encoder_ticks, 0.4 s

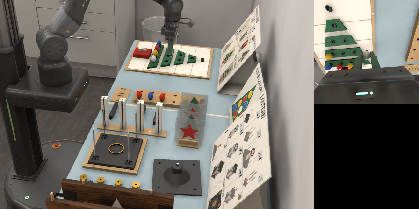R joints -33 41 80 0 58 33, 538 232 114, 0 -1 -100, -1 -100 1, 23. Torso joints 433. Base. Camera 760 -1529 1041, -13 81 -57, 98 17 2
1673,2518,2963,2045,2714,2429,23,433,0,0,2048

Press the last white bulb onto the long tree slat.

1568,2562,2893,2049,2738,2531,0,433,0,0,2048
